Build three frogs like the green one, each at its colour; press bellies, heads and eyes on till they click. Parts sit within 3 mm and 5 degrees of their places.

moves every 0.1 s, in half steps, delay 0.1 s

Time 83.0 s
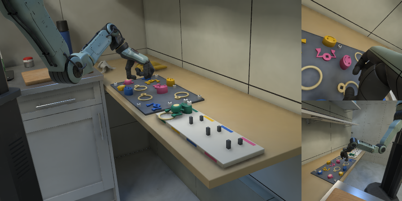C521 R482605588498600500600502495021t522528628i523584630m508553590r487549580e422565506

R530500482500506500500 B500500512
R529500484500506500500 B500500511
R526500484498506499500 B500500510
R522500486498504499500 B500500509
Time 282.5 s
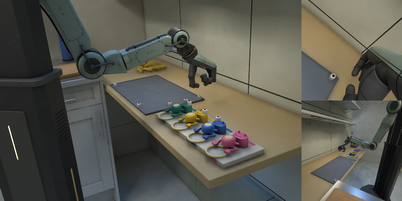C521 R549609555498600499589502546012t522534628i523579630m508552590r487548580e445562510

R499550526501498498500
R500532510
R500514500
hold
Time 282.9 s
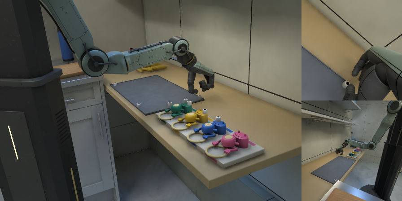C521 R549619563499600499588502548012t522534628i523579630m508553590r487548580e446561512

hold
R501500498
hold
R500506500
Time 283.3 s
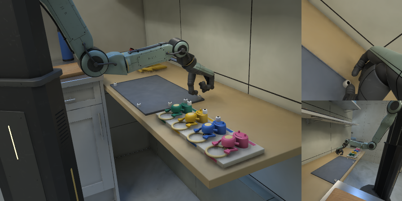C521 R549619563499600499588501548012t522534628i523579630m508553590r487548580e446561512

R499516502499502502500
R499522502499504502500
R500522500
R500516500t500503500i500497500
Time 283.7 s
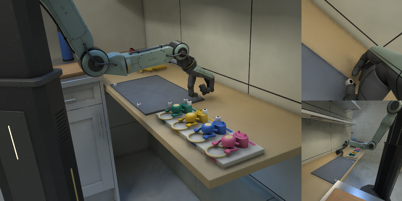C521 R549622563498600499588502547012t522534628i523579630m508553590r487548580e446561512

R500510500t500505500i500496500
Ri500496500
Ri501495500
Rt500497500i501495500
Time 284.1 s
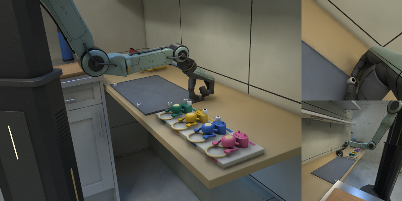C521 R549625563498600499588502547007t522538629i524575630m508552590r487548580e446561512

Rt500496500i501495500
Rt500499500i500499500
Rt500504499i500498498m500500498r500500498
Rt501507498i501496497m500500496r500500496
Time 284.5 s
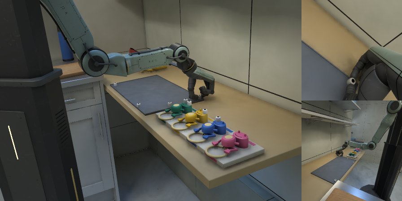C521 R549625563498600499588502547008t522535629i524571631m508552590r487548580e446561512

R498498499t501508497i501493496
R498494499m500500496r500500496
R501484496t500507498i501491496m500500496r500500497
R503460482501502498500m500500496r500500497
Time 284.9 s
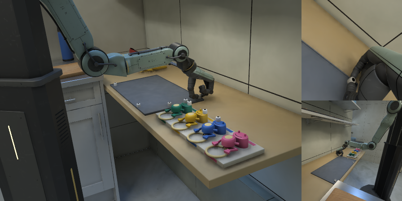C521 R549625563498600499588502547003t523539628i524571630m508553585r487548575e446561512

R504444464i501494498m500500496r500501497
R508436437500504500500t501505498i501495498m500500496r500501497
R511440417500506500500t501506498i501494498m500500496r500501497
R513456406500506500500t501507497i501493497m500500497r500501497
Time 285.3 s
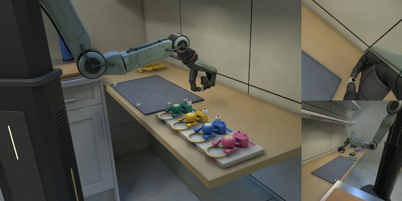C521 R550611552499600499590501544003t522539628i524570630m508553579r487549571e444562510

R515474400500506500500m500501497
R513490399501506498500t501509496i502492496r500501498
R512498401500508497500t501509497r500502499
R512502401498508499500t500508497i501492497
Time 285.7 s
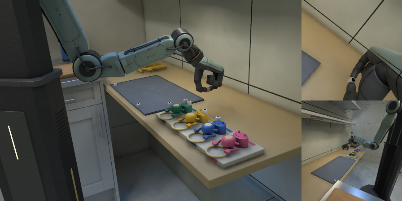C521 R553607530501600501592499540003t522539628i525570630m508554576r487551568e443563504

R512500401498506499500
R515500400498506499500
R515500400498508499500t501509497i502491496
R512500401500508497500
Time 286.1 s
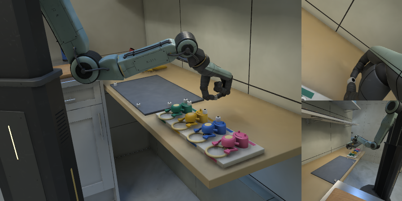C521 R556607510502600500593498536003t522540628i524570631m508554576r487552568e444563498

R512500401500506497500
R514500402498506499500
R514500402498508499500
R512500401500508497500
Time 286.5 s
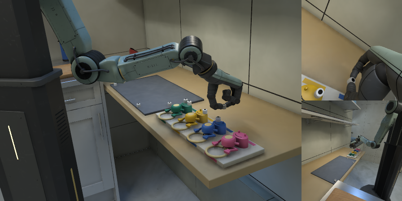C521 R559607485503600501595497530003t522540629i525570631m508554576r487552568e447561492

R514498402500506497500
R511498405498506499500
R511500412498506499500
R509508433501506498500
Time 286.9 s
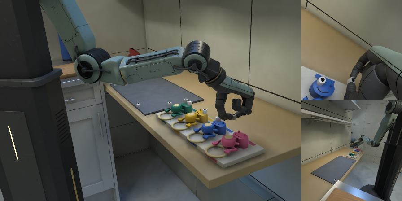C521 R562607464505600501597495525003t522540629i525570631m508554576r487552568e452559485

R506516457
R502518480498502499500
R499516494t501508496i501492496
R498510499t501505498i500495498
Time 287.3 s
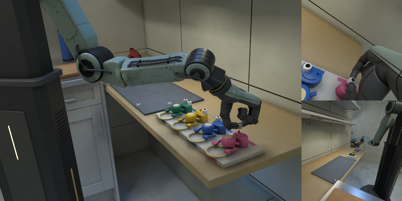C521 R564610455505600501597495523003t522540629i525570631m508554576r487552568e455557480

R500502500t501504498i500496498
Rm500500501
Rr500499500
hold
R499506502
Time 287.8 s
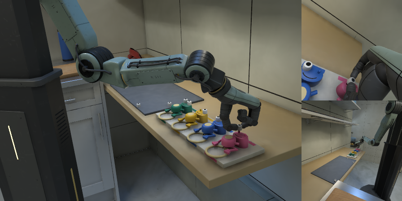C521 R564611455505600501597495523004t522539629i524570631m508554576r487552568e455557480

R500512500501500498500
R500514500
R500514500
hold
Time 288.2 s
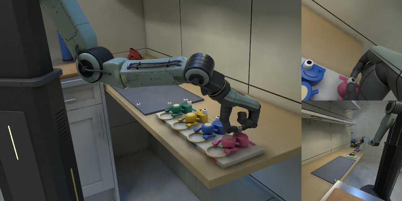C521 R564613455506600501597494523004t522539629i524570631m508554577r487551568e455557480

hold
Rt500505498
Rt500504499
R500504500t500507497i501494497m500500501r500500501
R500510500500502500500t501513494i502488494m500500502r500500502
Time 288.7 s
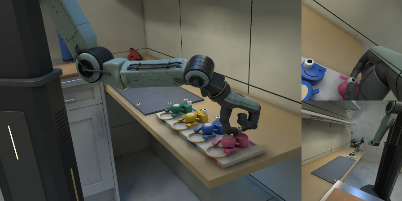C521 R564614455506600501597494523004t522539628i524570630m508554577r487551568e455557480

R500518500500504500500t502520490i503482490m500500501
R499524502t503524488i504479487r499500500
R499530502t503526486i504477485m500500499r500500499
R500538503m500500498
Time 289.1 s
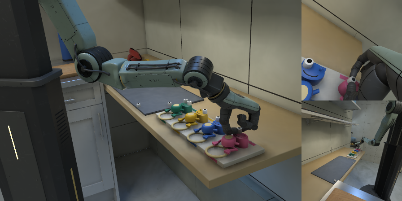C521 R564614455507600501597493521003t522540627i526570630m508554578r486551569e454557480

R499544502r500501499
R499544502
R499540502
R499526502
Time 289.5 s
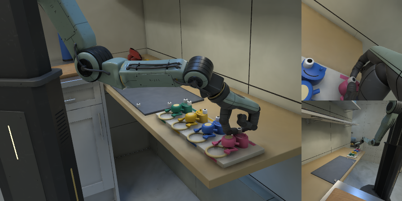C521 R564614455507600501597493521003t522540627i525570630m508554576r486552568e455556480

R502514501
R502506501
R500502500
R502502501
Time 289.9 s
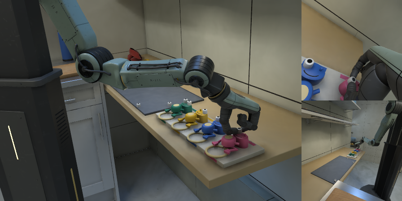C521 R563614455506600501598494521003t522540628i525570630m508554576r486552568e455557481

R502502501
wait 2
R500498500
R500496500
hold
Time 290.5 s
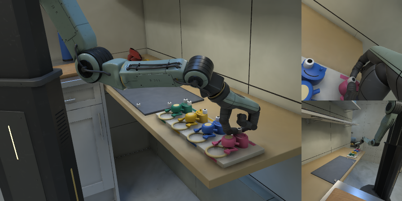C521 R563614455506600501598494521002t522540628i525570631m508554576r486552568e454557481

R500494500
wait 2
R500498500t503519490i503481488
R500500500t501507497i501493497
R500502500t500499500i501500500
Ri500501500
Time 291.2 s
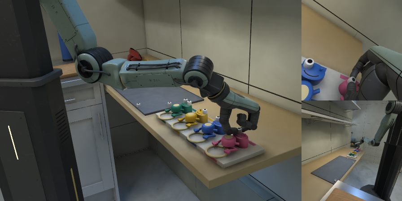C521 R563614455506600501597493521002t522541628i525570631m508554576r486552568e454557481

Rt500499500i500501500
R500502500i499501500
R500502500t500497500i500503500
Rt500494501i499508500m500499504r500498503
Rt500494500m500499508r500497507
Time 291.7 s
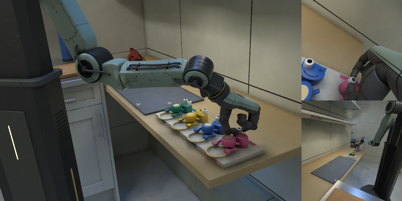C521 R563614455506600501597494521007t522537628i525573631m508554576r486552568e454557481

Ri498503499m500498509r501497508
R500496500m500500507r500499507
R497488500m500500505r500500505
R494476505500496500500t500501499i500498499m500501504r500500503
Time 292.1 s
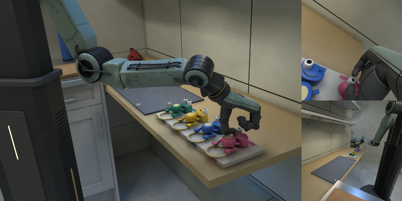C521 R564614455506600501598494521013t522533628i523578630m508552585r487549576e454557481

R486464517500492500500t501507498i501494498m500500499r500500499
R469466537500484500500t500501500i500501500m500500502r500500501
R449482562500472503500t500500501
R435494581500462503500
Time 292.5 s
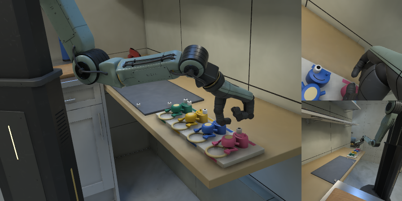C521 R560607459506600501596494528008t522536627i524575629m508552587r486549578e451559482

R425498591500458503500i500501501
R421500593500456503500
R421502596500456503500
R421502596499456504500
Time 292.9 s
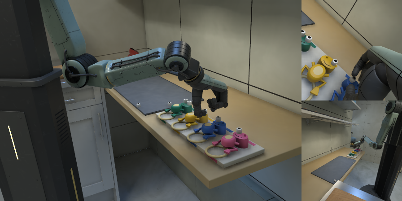C521 R542606481504600502581495559012t522534628i524579631m508552590r486549580e440563489

R420502595499454504500
R420502595500454503500
R421502596500456503500
R421500596499456504500
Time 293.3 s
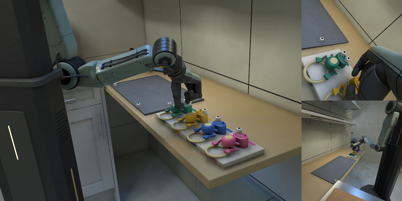C521 R524606502503600501556498583012t522534628i524579631m508552590r486549580e429566495

R420500595500454503500
R420502595500456503500
R421502596500456503500
R421500596500456503500
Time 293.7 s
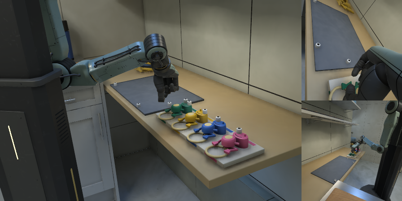C521 R508606520501600500530500595012t522534628i524579631m508552590r486549580e420567499

R420500595500456503500
R421510593500456503500
R426524590500458503500
R440540573502466501500
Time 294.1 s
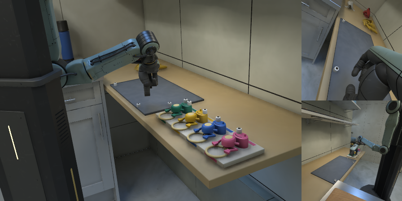C521 R489608543501600498493502600012t522534628i524579631m508552590r486549580e413567499

R457554550502476501500
R475552529502488501500
R492534511
R499516502
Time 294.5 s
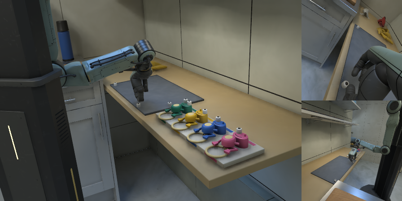C521 R480618553500600497478503597012t522534628i524579631m508552590r486549580e411567498

R500506500
hold
hold
R498512499500498500500
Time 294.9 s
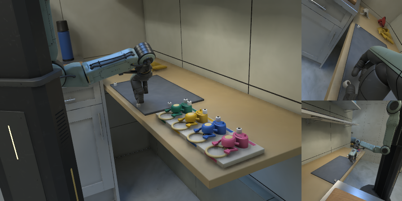C521 R481619553500600498478502598012t522534628i524579631m508552590r486549580e411567498

R498522499
R498524499500498500500
R500520500t500501500i500498500
R500512500t500505500i500495500
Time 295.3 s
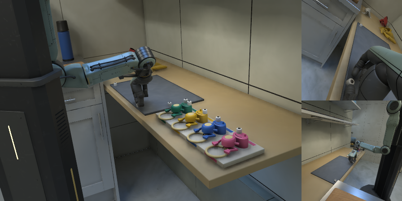C521 R480624553500600498476502597012t522534628i524578631m508552590r486549580e411567498

R500504500i500495500
R500502500i500495500
Ri501495500
Rt500501500i501495500
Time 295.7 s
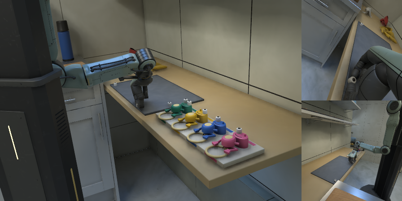C521 R480625553500600498476502597004t522539628i524573631m508552590r486549580e411567498

Rt500498500i500498499m500500499
Rt501502498i501497497m500500497r500500498
Rt501506497i501494496m500499496r500500496
Rt501508497m500500496
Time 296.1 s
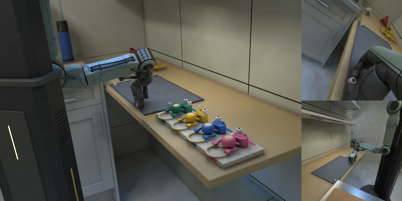C521 R480625553500600498476502597004t522538628i525570630m508552588r486549579e411567498

R501494498t501508497i501492497m500500496r500500497
R502484497500502500500m500500496r500500497
R511462488502506501500t501508497m500500496r500500497
R523444475502510501500m500500496r500501497
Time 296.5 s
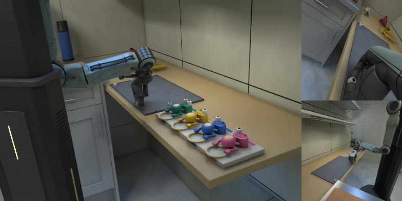C521 R481622552500600498478502597002t522540628i524570630m508552583r486549574e411567498

R544436455500518500500m500500496r500501497
R559438439500524500500
R566452429502528501500m500501497r500501497
R570470427500530500500
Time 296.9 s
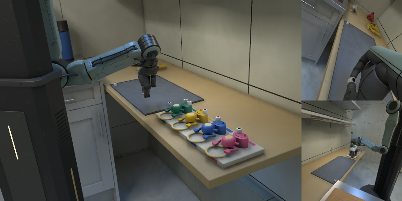C521 R491609541500600500493500600002t522540628i524570630m508552578r486550571e414567499

R570488427500532500500
R571498425500532500500m500501499r500501498
R569500424500530500500
R569500424498530499500
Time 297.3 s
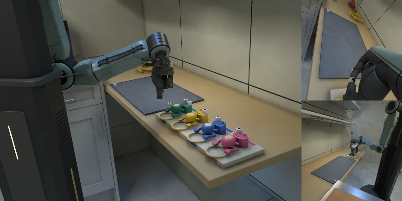C521 R505606527500600502514498599003t522540628i524570630m508553577r486551569e422567499

R571502425498532499500
R571502425500532497500
R571500425500532497500
R571500425501532498500
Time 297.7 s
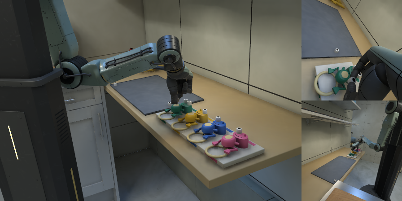C521 R522606508501600502540497592003t522540628i524570630m508554576r486552567e431566496

R571502425501530498500
R571502425500530497500
R571500425500532497500
R570500427500532497500
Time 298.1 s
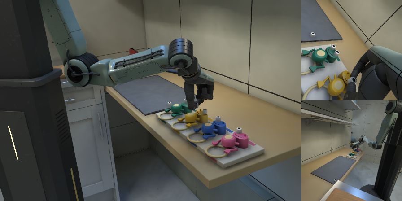C521 R536606494502600504557496582003t522540628i524570630m508554576r486552567e441563491

R567500430498530499500
R562502434497528498500
R549512449498522496500
R533522464500516497500
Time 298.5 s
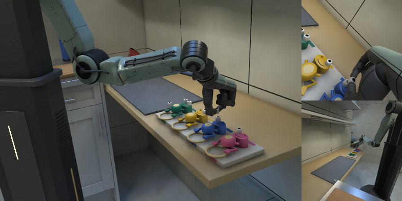C521 R552606476504600503576495565003t522540628i524570630m508554576r486552567e451559485

R517524483
R505522496
R502512501498502499500
hold
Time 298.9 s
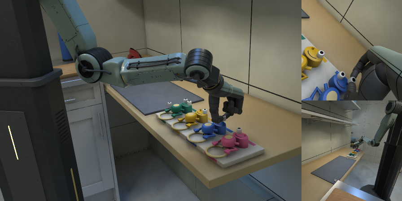C521 R555611473504600503579495561003t522540628i524570630m508554576r486552567e453558483

R500500500
hold
hold
R500502500499500502500
R499506502
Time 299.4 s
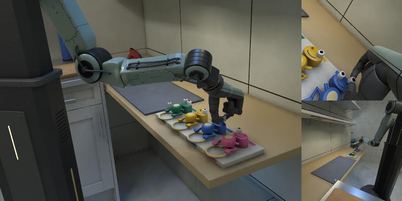C521 R556611473505600503579495561003t522540628i524570630m508554576r486552567e453558483

R499506502
R500508500
R500510500
R500512500
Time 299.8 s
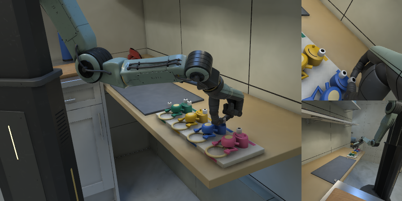C521 R555613473504600502579496561003t522540628i524570630m508554576r486552567e453558483

R500510500
hold
hold
R500510500t502514494i503486493m500500501r500500501
R500516500t503522489i504479487
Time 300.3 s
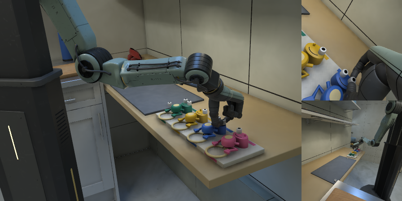C521 R555614473504600502579496561003t522540627i524570630m508554576r486552567e453558483

R499522502t504524488i505477486
R499530502i504477485m500500499
R499536502i504476485r500500499
R500542500t503524488
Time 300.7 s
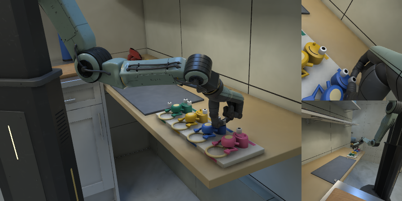C521 R556615473505600502579495561003t522540627i524570629m508554577r486552568e454558483

hold
R497540500
R497526500
R497514500
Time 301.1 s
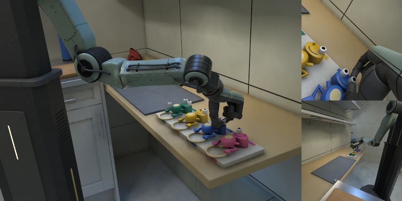C521 R556615473505600502579494561003t523539626i525569629m508554576r486552567e454558483

R497506500
R497502500
hold
hold
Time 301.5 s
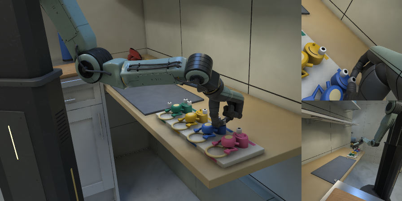C521 R555614473504600502579496561002t522540627i525569630m508554576r486552567e453558483

R500500500
R500496500
R500496500
R500496500
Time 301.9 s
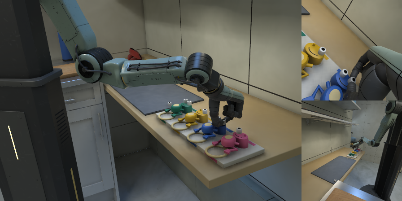C521 R555614473504600502579496561002t522540628i525569631m508554576r486552567e453558483

hold
hold
hold
R500492500t503521489i504479487
R499482502t503517491i503483489
